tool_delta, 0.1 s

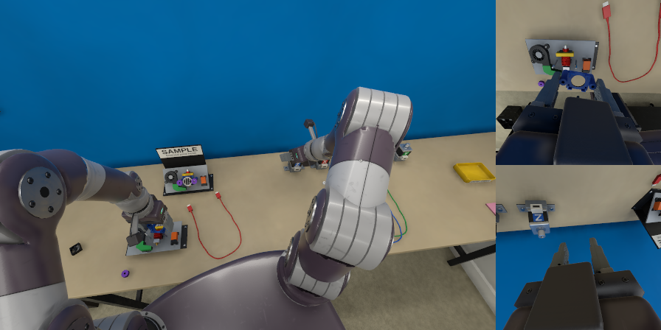R 153 613 516, -41 77 49, -86 -15 -49, 43. L -275 633 252, 2 100 -1, 100 -2 -3, 67. Base. Camera 772, 0 79 61, 100 0 0

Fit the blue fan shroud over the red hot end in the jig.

R500500500500500500500 L501470509501500485490 B500500500
